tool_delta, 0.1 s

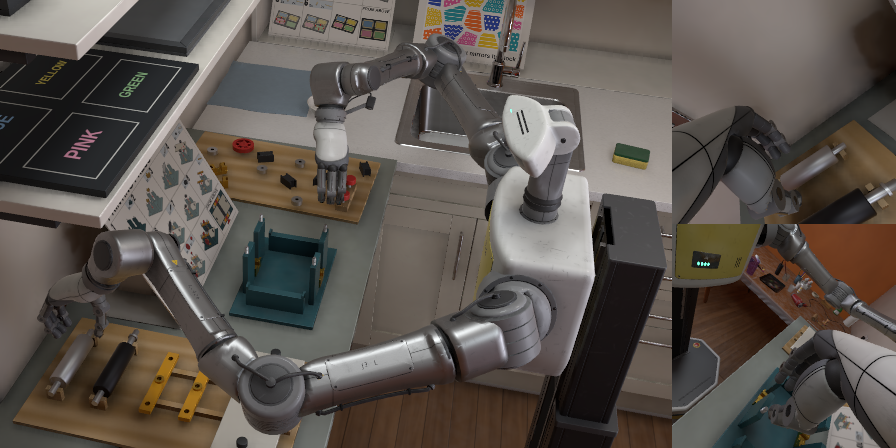R 57 1021 1472, 0 100 0, 2 0 -100, 28, tips 15 29 134, 25 73 135, 6 72 135, -11 74 132. L -398 1097 1117, 2 100 -1, 98 -2 -21, 50, tips 13 -18 134, 25 -85 136, 6 -85 135, -11 -86 131. Base. Camera 1235, 4 60 80, 100 -6 0

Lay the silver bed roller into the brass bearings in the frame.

R502455496500500535500t500500500i500500500m500500500r500500500 L506471528502500500501t500501500i500500500m500501500r500499500 B500500500
